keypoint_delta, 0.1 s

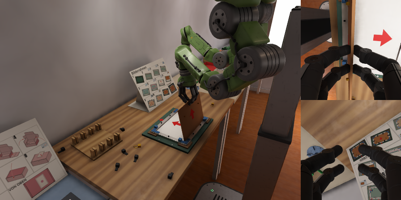R 221 432 1376, -4 99 16, -95 1 -32, 24, tips 18 -20 147, 18 20 147, -18 20 146, -18 -20 146. L 193 481 941, 16 98 -11, -80 20 56, 0, tips 18 8 146, 18 -6 146, -18 -6 146, -18 8 146. Base. Camera 668, -2 44 90, 100 3 0

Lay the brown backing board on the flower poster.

R500501500496499498505499501t500499500i500501500m500500500r500500500 L475511518511498493510496493t500501500i500499500m500499500r500501500 B500500500
